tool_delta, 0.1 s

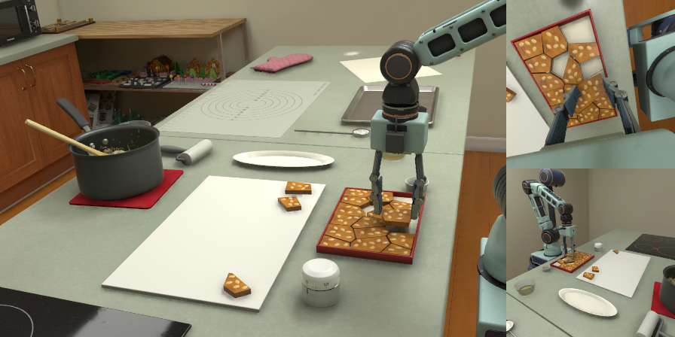R 238 517 977, -1 100 1, 92 1 -39, 57. Base. Camera 574, -3 39 92, 100 8 0

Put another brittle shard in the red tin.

R498509504499500495495 B500500500
